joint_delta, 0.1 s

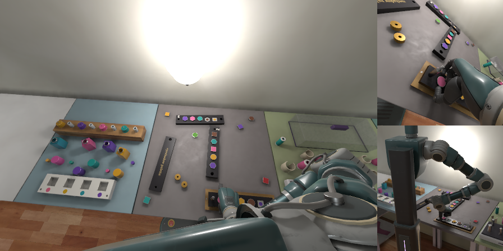R joints 29 52 -123 126 -28 -91 129, 170 -161 15, 0 0 -100, 97 -25 0, 21, tips 16 22 106, 17 72 108, 6 43 73, -10 41 64, -21 39 57. Torso joints 825. Base. Camera 119 -16 752, 52 -9 -85, -17 -99 0

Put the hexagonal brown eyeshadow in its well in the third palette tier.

R500500500502500499499501t500500500i500499500m500500500r500500502l500500502
